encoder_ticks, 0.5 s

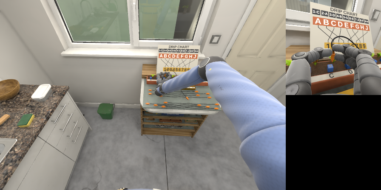R joints 81 10 -146 61 -2 -74 -122, 1128 -206 972, 95 -31 3, -31 -95 3, 2, tips 0 -14 158, 15 6 159, -15 13 160. Torso joints 896. Base. Camera 140 -3 1712, 68 2 -73, 2 -100 0
2966,2163,389,2744,2025,1201,657,2,0,-14,158,15,6,159,-15,13,160,896,0,0,2048

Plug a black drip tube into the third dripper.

2939,2152,408,2709,2011,1191,654,0,0,1,149,15,-5,152,-15,-3,152,896,0,0,2048
